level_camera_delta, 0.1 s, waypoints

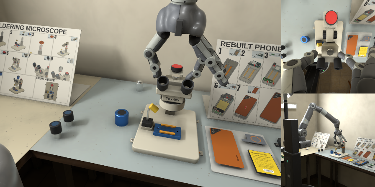R 101 188 479, 4 99 12, 97 -1 -23, 65, tips 0 -46 176, 30 123 158, 0 42 178, -30 122 159. Base. Camera 407, 3 47 88, 100 -5 0

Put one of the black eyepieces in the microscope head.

R460480500500500500495t500501500i500501499m500501500r500503497 B500500500
